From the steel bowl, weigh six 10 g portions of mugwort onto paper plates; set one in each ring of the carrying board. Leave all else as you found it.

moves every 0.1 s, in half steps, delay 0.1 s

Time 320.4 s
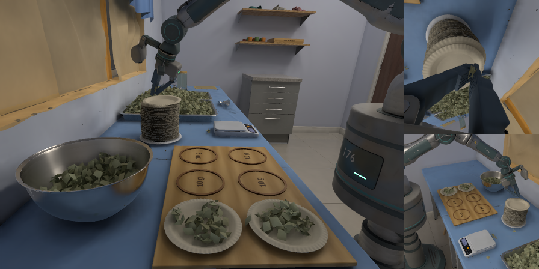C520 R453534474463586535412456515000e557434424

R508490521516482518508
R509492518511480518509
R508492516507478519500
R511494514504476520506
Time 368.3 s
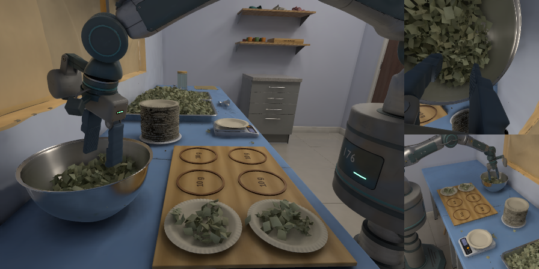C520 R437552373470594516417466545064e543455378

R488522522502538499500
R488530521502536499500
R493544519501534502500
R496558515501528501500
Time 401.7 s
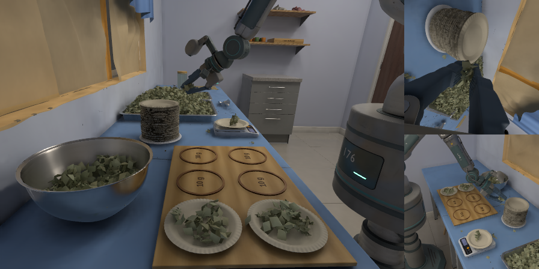C520 R483528481429559539449419529012e577412429

R586534574500518500500
R586548568500518500500
R584552563502518499500
R585558556502518499500
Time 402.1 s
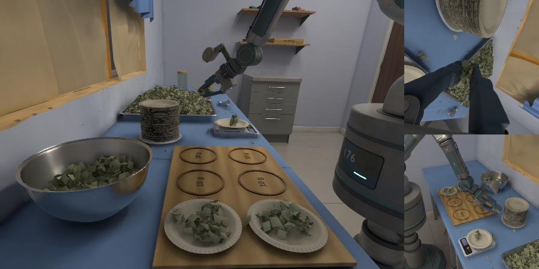C520 R500535497435559548453419535012e581414438

R585558555502518499500
R588562551500518500500
R584560545500516500500
R569564534500514500500
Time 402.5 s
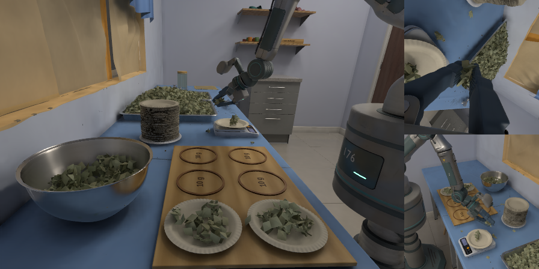C520 R517547508441559555457419540012e582421448

R550562524500510497500
R528548508490506488500
R517526497478502480504
R511510488472500474500
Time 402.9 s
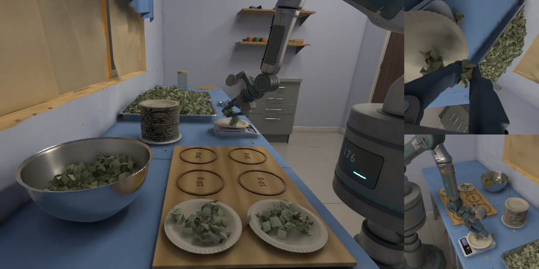C520 R527560514447562558458422545012e582429456

R511506488470500473520
R503500494470500473500
R493492505470500473520
R485490513469500472500
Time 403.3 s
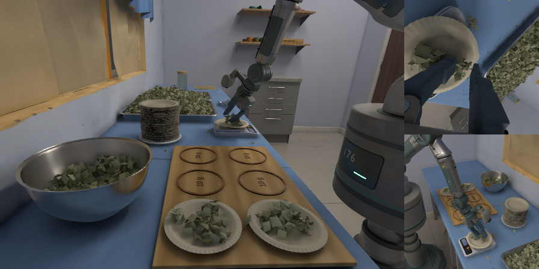C520 R529562512460580544445440559032e584425454

R484494518470500473526
R491496513481500482500
hold
hold
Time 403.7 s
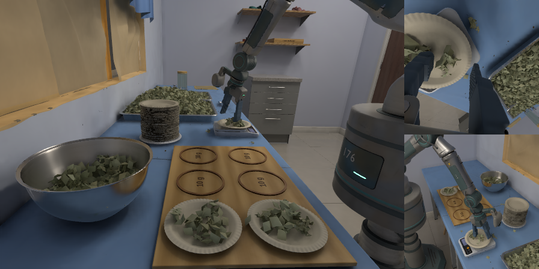C520 R525561516475593528437462568072e583427455

hold
hold
hold
hold
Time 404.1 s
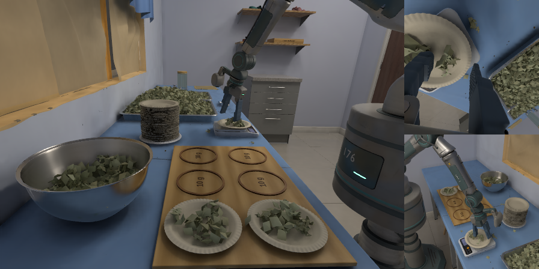C520 R526561516475593527437463568072e583427455

hold
R501498496
hold
hold
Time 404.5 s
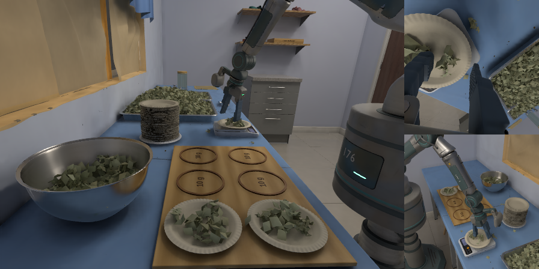C520 R526561515475593527437463568072e583427455

R503496497
hold
hold
R514486470500498500500
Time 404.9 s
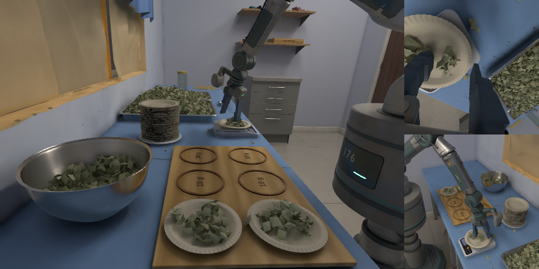C520 R526561515475593527437463568072e583427455

R528478439499496499500
R539476416499494499500
R541486412499494499500
R543492411497494497500
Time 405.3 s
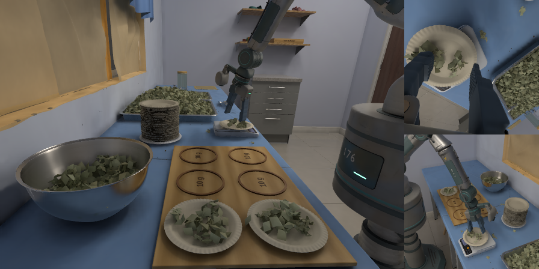C520 R531558504474593526435463566072e585420450

R544492412497494497500
R547490414497494497500
R546492418497494497500
R531494445
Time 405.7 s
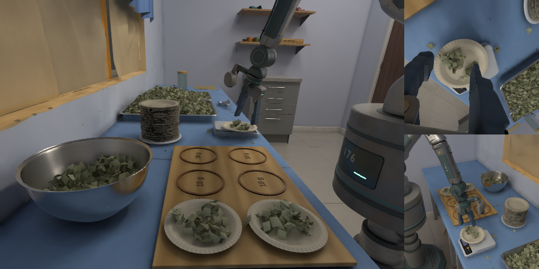C520 R540557487475594524432465564072e588412443

hold
hold
hold
hold
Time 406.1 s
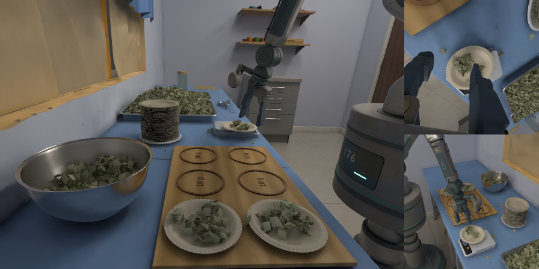C520 R542557482475594523431466564072e589410440

R511502482503510503476
R522508471505518506500
R535512464510526507460
R537512464510530507471
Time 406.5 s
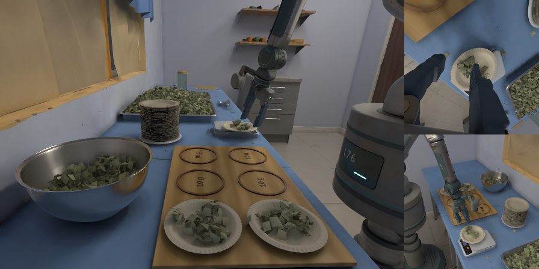C520 R545558479475593527437463568040e588410439

R540516460510532506469
R541522461511532506500
R536530466511526505500
R520536482
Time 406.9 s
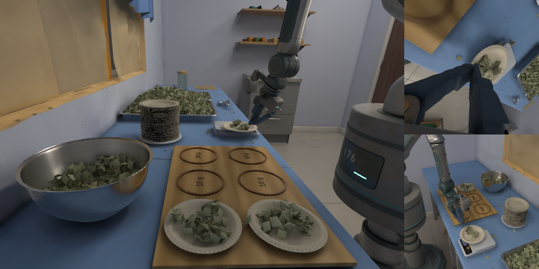C520 R553562471477589539455455577000e584411436

R507540495
R501542503500502500500
R502534501
R501516498500500500500
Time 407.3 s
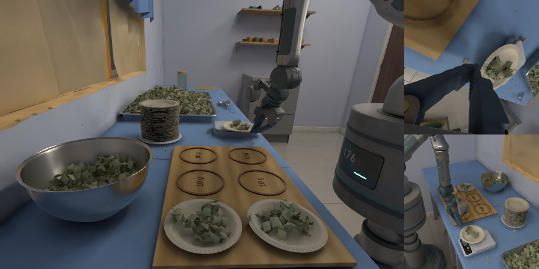C520 R554571470478588541459453578000e577418438

hold
hold
hold
R495498509
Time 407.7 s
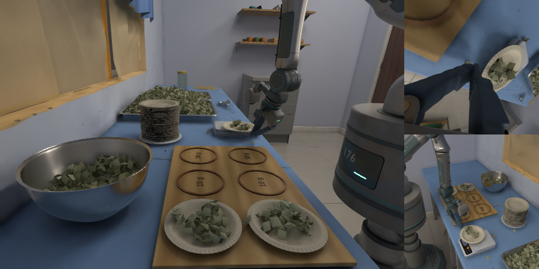C520 R554572470478588541458453578000e575420439

R491498518
R489498526
R489498526
R489496526
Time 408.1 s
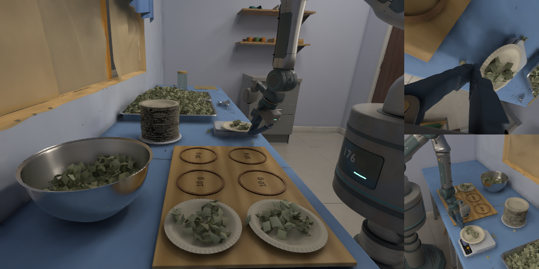C520 R552572474478588541458453578000e576421440

R487496525
R487496525
R490498524
R494498515
